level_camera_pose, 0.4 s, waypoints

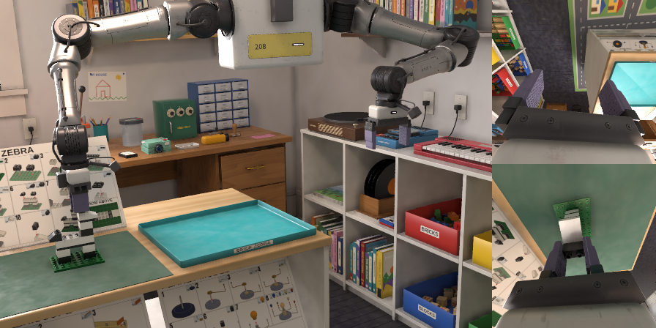R -451 446 1445, 0 100 0, 44 0 -90, 30. L 380 340 1584, 0 100 0, -95 0 -31, 94. Base. Camera 1379, -1 24 97, 100 4 0
R387611611500600500544500410030 L595585646500600500405500469094 B500500500

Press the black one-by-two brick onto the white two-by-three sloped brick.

R387611611500600500544500410046
